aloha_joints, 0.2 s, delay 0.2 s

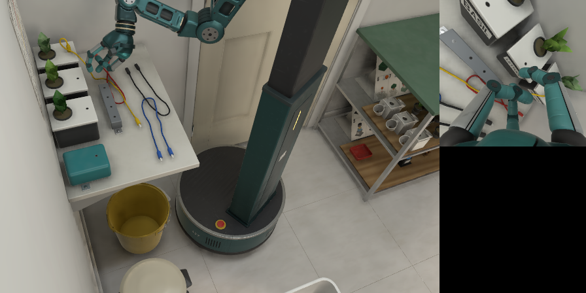R joints -40 17 97 43 -105 45, 374 392 129, 30 58 -76, 95 -14 27, 30, tips 0 27 116, 19 11 152, -19 11 152. Torso joints 811. Base. Camera -451 998 1060, 30 -54 -79, -78 -61 12
[-0.704, 0.291, 1.699, 0.746, -1.836, 0.787, 0.21, 0.000, 0.027, 0.116, 0.019, 0.011, 0.152, -0.019, 0.011, 0.152, 0.811, 0.000, 0.000, 0.000]

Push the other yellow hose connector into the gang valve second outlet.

[-0.723, 0.360, 1.403, 0.991, -1.880, 1.037, 0.20, 0.000, 0.027, 0.116, 0.018, 0.011, 0.152, -0.019, 0.011, 0.153, 0.811, 0.000, 0.000, 0.000]
